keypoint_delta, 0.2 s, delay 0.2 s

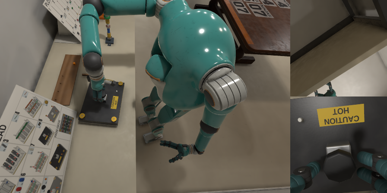R -147 673 387, 0 100 0, -12 0 -99, 48, tips 0 -33 145, 12 32 147, -12 32 147. L 245 934 149, -98 -14 -11, 17 -58 -79, 126, tips 0 75 145, 12 -74 147, -12 -74 147. Base. Camera 1544, 10 86 49, 99 -12 0

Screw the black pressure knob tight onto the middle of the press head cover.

R500500500497500478502500523t500515497i500486497m500488498 B500500500
